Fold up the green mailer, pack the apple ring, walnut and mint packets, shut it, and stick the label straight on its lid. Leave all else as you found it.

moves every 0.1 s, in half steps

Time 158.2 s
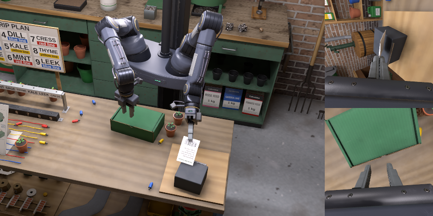C541 R471798582503600506581501442035e442721650 L541794541496555417520582553000e562694624

L442494596496500500500e482480521
L442494596
L442492596496500502500
L437494600
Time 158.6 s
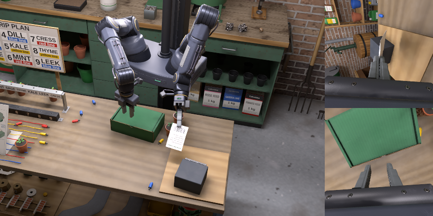C541 R471798582503600506581501442035e442721650 L530793560496553415519584551000e557690629

L440494597
L436496594498500501500
L434498591496500502500e448504495
L431500588496500502500e436512490
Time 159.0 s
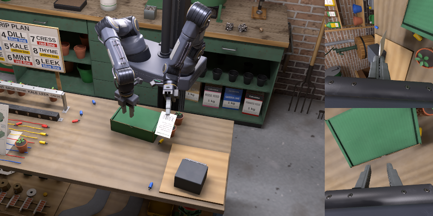C541 R471798582503600506581501442035e442721650 L517793579495551414519585550000e548689630

L426502584496500500500e420514490
L424502583494500501500
L422504584
L422504584496500502500
